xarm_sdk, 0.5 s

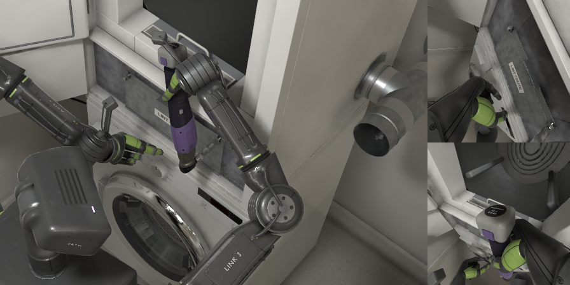R 503 57 427, -13 44 -89, 99 -1 -15, 30, tips 15 21 124, 21 62 125, 4 69 125, -12 70 121, -28 88 110. L 477 88 219, 58 -69 -44, -38 -70 60, 14, tips 15 -26 125, 16 -68 126, 7 -43 74, -10 -40 66, -22 -39 60. Base. Camera -388 -498 1583, 56 28 -78, 53 -85 8
right.set_servo_cartesian([502.7, 56.7, 427.2, -170.5, -25.8, 85.1])
right.set_gripper_position(265)
right.move_thumb(15.2, 20.9, 124.1)
right.move_index(20.7, 62.4, 124.7)
right.move_middle(4.1, 69.2, 125.5)
right.move_ring(-12.5, 70.5, 121.1)
right.move_little(-27.6, 87.9, 109.6)
left.set_servo_cartesian([477.0, 88.1, 219.4, 126.4, -42.0, 13.7])
left.set_gripper_position(127)
left.move_thumb(15.1, -26.1, 124.6)
left.move_index(15.7, -67.7, 126.0)
left.move_middle(6.6, -43.3, 74.1)
left.move_ring(-9.6, -39.8, 66.2)
left.move_little(-21.7, -39.1, 59.7)
base.move(0.0, 0.0, 0.0)

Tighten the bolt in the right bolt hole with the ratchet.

right.set_servo_cartesian([502.3, 56.0, 429.5, -170.5, -25.4, 85.1])
right.set_gripper_position(137)
right.move_thumb(16.2, 55.0, 112.1)
right.move_index(21.1, 57.9, 123.7)
right.move_middle(4.3, 50.4, 117.6)
right.move_ring(-12.1, 63.6, 119.2)
right.move_little(-27.7, 89.0, 109.6)
left.set_servo_cartesian([476.7, 88.2, 219.6, 126.4, -42.0, 13.7])
left.move_thumb(15.2, -25.5, 124.7)
left.move_index(15.6, -67.5, 126.0)
left.move_middle(6.1, -43.4, 74.0)
left.move_ring(-9.7, -40.4, 65.4)
left.move_little(-21.5, -39.2, 59.2)
